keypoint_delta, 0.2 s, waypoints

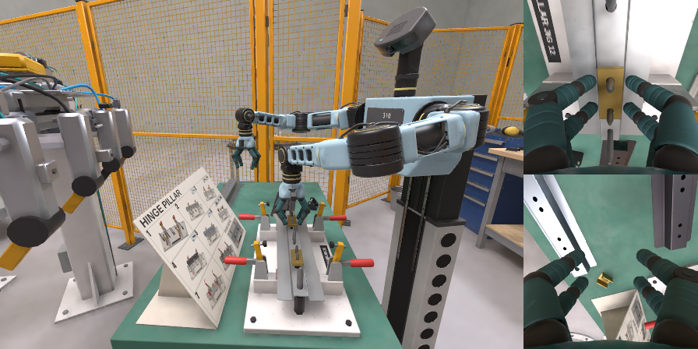R -75 277 1068, -1 100 0, 92 1 -40, 56, tips 18 -36 131, 19 36 131, -19 37 131, -19 -36 131. L 94 378 730, 2 100 0, -100 2 6, 31, tips 19 24 130, 19 -24 131, -19 -24 130, -19 24 130. Base. Camera 487, -1 29 96, 100 2 0

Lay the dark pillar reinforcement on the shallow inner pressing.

R508500501496501501505501500t500500500i500501500m500500501r500500500 L500491499495499501505499500t500502500i500498500m500498500r500502500 B500500500
